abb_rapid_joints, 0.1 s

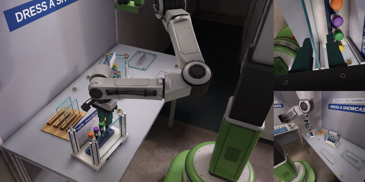R joints -131 69 102 109 -67 -86 117, 450 364 192, 1 0 -100, 99 -13 1, 28. Torso joints 568. Base. Camera 37 965 906, 32 -72 -61, -91 -42 1
MoveAbsJ [-131.4,69.3,101.5,109.0,-66.8,-86.0,117.1], vmax, fine, tool0;
g_MoveTo 28.3;
Set_torso [568.0];
Set_base [0.0,0.0,0.0];

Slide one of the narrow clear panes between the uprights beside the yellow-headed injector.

MoveAbsJ [-123.6,69.1,98.0,107.8,-67.6,-89.1,110.1], vmax, fine, tool0;
Set_base [0.1,0.0,0.0];
